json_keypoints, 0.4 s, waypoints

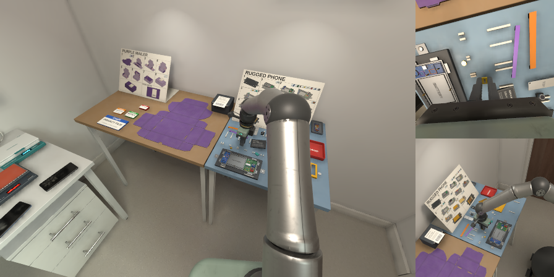R 664 18 28, 0 0 -100, 89 -45 0, 12. Base. Camera 14 156 690, 71 5 -70, 7 -100 0
{"arm": {"points": [663.7, 17.9, 148.1, 649.7, 24.8, 28.1, 678.3, 10.5, 28.2]}, "base": [0.0, 0.0, 0.000]}

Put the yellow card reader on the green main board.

{"arm": {"points": [663.7, 17.9, 164.0, 651.9, 23.7, 44.0, 676.0, 11.7, 44.1]}}
